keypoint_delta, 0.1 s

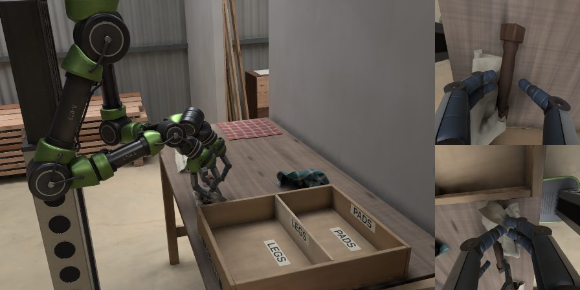R -55 579 1130, 12 99 8, -96 14 -24, 0, tips 0 -8 145, 12 4 145, -12 4 146. L -36 615 1307, 0 100 1, 96 0 27, 39, tips 0 28 145, 12 -28 146, -12 -28 146. Base. Camera 685, -2 35 94, 100 4 0

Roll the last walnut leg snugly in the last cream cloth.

R500500500t500507497i500497499m500495498 L501514493504501498494500498t500501500i500501500m500501500 B500500500
